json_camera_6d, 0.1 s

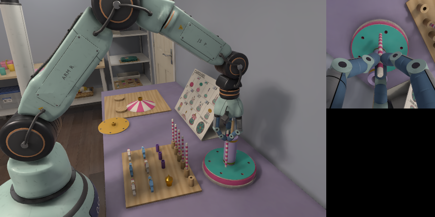R 219 95 716, 9 90 43, -61 -29 74, 2, tips 0 -9 146, 7 4 146, -8 4 146. Base. Camera 616, -5 -90 -42
{"arm": {"position": [0.219, 0.095, 0.716], "rotation": [-0.785, 0.329, -0.524, -0.612, -0.288, 0.737], "gripper": 0.002, "thumb": [0.000, -0.009, 0.146], "index": [0.007, 0.004, 0.146], "middle": [-0.008, 0.004, 0.146]}, "base": [0.000, 0.000, 0.000]}

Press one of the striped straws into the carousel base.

{"arm": {"position": [0.277, 0.080, 0.730], "rotation": [-0.711, 0.362, -0.603, -0.697, -0.252, 0.671], "gripper": 0.012, "thumb": [0.000, 0.008, 0.136], "index": [-0.015, -0.009, 0.129], "middle": [0.014, -0.008, 0.130]}, "base": [0.000, 0.000, 0.000]}
